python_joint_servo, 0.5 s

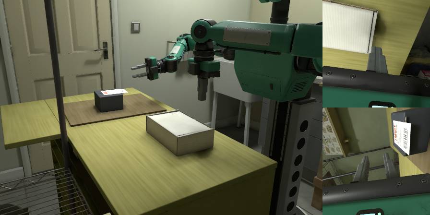R joints 80 89 -96 134 -12 -51 9, 567 -425 181, 99 -10 -13, -12 1 -99, 30. L joints 106 36 -95 97 -77 93 -121, 596 159 203, 0 1 -100, 3 100 1, 0. Torso joints 652. Base. Camera 1159 856 463, -48 -82 -32, -86 51 0
right.servo_j([1.393, 1.560, -1.678, 2.344, -0.207, -0.893, 0.156])
right.gripper.move(0.030)
left.servo_j([1.857, 0.634, -1.652, 1.687, -1.340, 1.631, -2.119])
left.gripper.move(0.000)
torso.move(0.652)
base.move(0.000, 0.000, 0.000)

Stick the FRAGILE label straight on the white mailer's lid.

right.servo_j([1.360, 1.560, -1.699, 2.322, -0.286, -0.884, 0.211])
right.gripper.move(0.031)
left.servo_j([1.857, 0.633, -1.653, 1.687, -1.341, 1.633, -2.120])
base.move(0.000, 0.000, -0.001)
